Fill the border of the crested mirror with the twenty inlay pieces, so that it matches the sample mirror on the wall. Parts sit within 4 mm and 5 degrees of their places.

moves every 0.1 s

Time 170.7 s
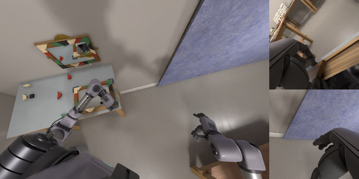C567 R592657258500600500543500590096t515488623i526605624m505606625r484606622l460602603e601617157 L452687297524597505457506590016t515476609i523435610m505456563r488457556l472460551e394644249 E525567

L501491500t501508500i501490500m500501505r500502505l500501504
L503487501m500502507r500503506l501502505
L506485502501500500500t500502499m500501507r500502508l501502506
L505490502t500499500i500499500m500500506l500501504
Lm500499504r500500504l500500503
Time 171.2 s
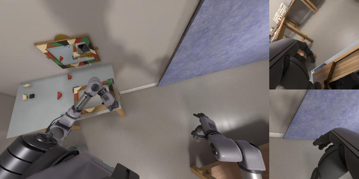C567 R592656258500600500543500590096t515488623i526605624m505606625r484606622l460602603e601617157 L454681298524597506457505590027t515483608i523425610m505457572r489460564l473462558e394643251 E525567

hold
L500500500
L498499502500499500500m500500501
L487498512500495499500
L472496525501490499500
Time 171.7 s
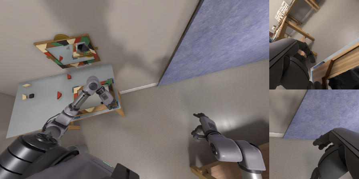C567 R592656258500600500543500590096t515488623i526605624m505606625r484606622l460602603e600617157 L451680301524597507452505588026t515482609i523425610m505457574r489460566l473462559e390640253 E525567

L457494537501484498500
L449493544501480497500
L446493547501479497500
L446494547502478498500
L447495544503478498500
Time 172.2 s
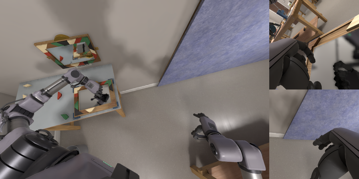C567 R592656258500600500543500590096t515488623i526605624m505606625r484606622l460602603e601617157 L424677325523596518424506565026t515482609i523425610m505457574r489460566l473462559e365609265 E525567

L447496542503478498500
L448497539502478498500
L449498536502479498500
L450499533503479499500
L450500530503478499500
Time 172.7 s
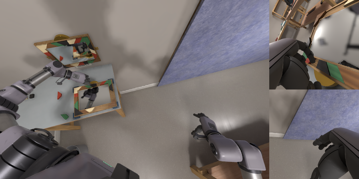C567 R592656258500600500543500590096t515488623i526605624m505606625r484606622l460602603e601617157 L397676345517594530405507531026t515482609i523425610m505457574r489460566l473462559e360594270 E525567

L451501526503478499500
L452502523503479500500
L454503520503479500500
L454505518503478500500
L455506515503478500500
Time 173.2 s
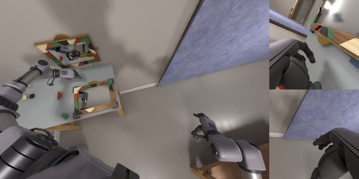C567 R592656258500600500543500590096t515488623i526605624m505606625r484606622l460602603e601617157 L371677356504592539401508492026t515482609i523425610m505457574r489460566l473462559e360594271 E525567

L456506512503479500500
L456506510503479501500
L457507509503479501500
L464506507503482501500
L473505505502486501500
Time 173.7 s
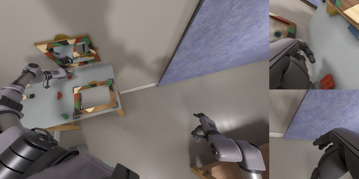C567 R592656258500600500543500590096t515488623i526605624m505606625r484606622l460602603e601617157 L349680361490590542410509458026t515482609i523425610m505457574r489460566l473462559e361597271 E525567

L484503503501492501500
hold
hold
hold
L501509503t500496500i500504500
L503516505t500494500i499505500
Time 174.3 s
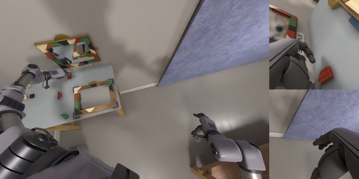C567 R592657258500600500543500590096t515488623i526605624m505606625r484606622l460602603e601617157 L346682362487590542412509454025t515481609i523426610m505457574r489460566l473462559e363600272 E525567

L505519504i500506500
L502517502i499506500
L500513501i499506500
L500509500t500499500i500506500
L500506500t500498500i500506500
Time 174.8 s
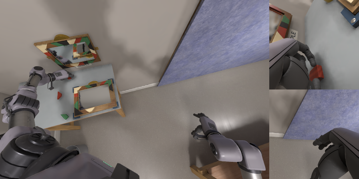C567 R592656258500600500543500590096t515488623i526605624m505606625r484606622l460602603e601617157 L347689363487590542412509454015t516476609i522436610m505457574r489460566l473462559e370608276 E525567

Lt500500499i500501499
L500501500t501497498i500504497m500500499r500500499
Lt501492497i499508495m500500497r500500497l500500497
Lt501489496i499511494
Lt501490497i499511495m500500497r500500497
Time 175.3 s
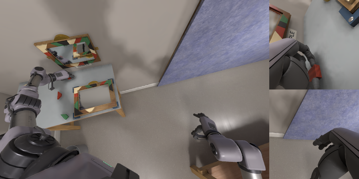C567 R592656258500600500543500590096t515488623i526605624m505606625r484606622l460602603e601617157 L347690363487590542412509454013t516474608i522437609m505456572r489460564l473462558e370608277 E525567

Lt501489497i499512495m500500497r500500497l500500498
Lm500500497l500500498
L499500500m500500497r500500497l500500498
L499500500
Lt502489496i499512494m500500497r500499497l500499498
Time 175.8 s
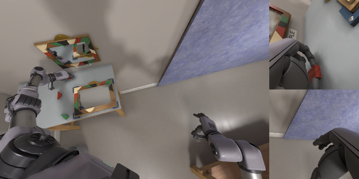C567 R592656258500600500543500590096t515488623i526605624m505606625r484606622l460602603e601617157 L347690363487590542412509454012t515474608i522437610m505456568r489460559l473462554e371608277 E525567

hold
Lm500500497r500499498l500499498
hold
L500496500
L500490500m500499498r500499499l500499499
L499483500
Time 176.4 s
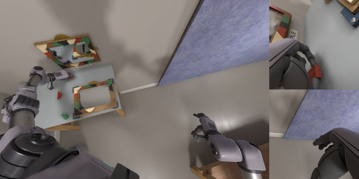C567 R592656258500600500543500590096t515488623i526605624m505606625r484606622l460602603e601617157 L347688363487590542412509454012t515474608i522437610m505456564r488458556l472461552e369607275 E525567

L499479499
L500481499
L501490499
L502497499
hold
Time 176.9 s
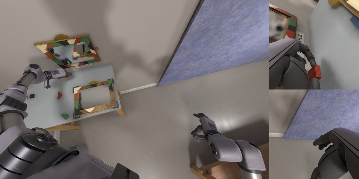C567 R592656258500600500543500590096t515488623i526605624m505606625r484606622l460602603e601617157 L347681363487590542412509454013t515474608i522437610m505455563r488458556l472460551e363600272 E525567

hold
L499500500
hold
B497497500
B488490500
